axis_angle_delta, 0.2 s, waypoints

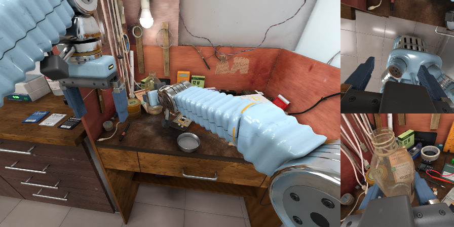R 584 152 122, 75 50 -42, 55 -83 -1, 63. L 321 208 213, 0 0 -100, 0 -100 0, 94. Camera 60 13 408, 82 11 -57, 14 -99 0

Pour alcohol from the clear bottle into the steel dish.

right position: -1.9 -1.0 0.4; rotation: 0.29 0.89 -0.36 2.8; gripper: 5.8
left position: 0.0 0.0 0.0; rotation: 0.57 -0.81 -0.12 0.1
